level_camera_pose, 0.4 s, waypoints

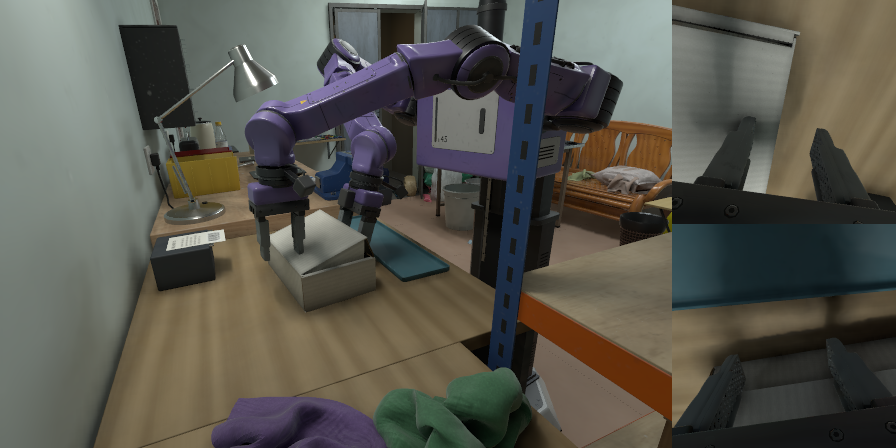R 13 300 718, -28 95 -14, 44 0 -90, 76. L -113 252 591, -5 100 -2, -89 -5 -45, 52. Base. Camera 340, -2 33 94, 100 6 0
R503575430472595486544500410076 L472563398495600498411495455052 B500500500

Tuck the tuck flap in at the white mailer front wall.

R500565427478597489544500410076 L472562398495600498410495456054
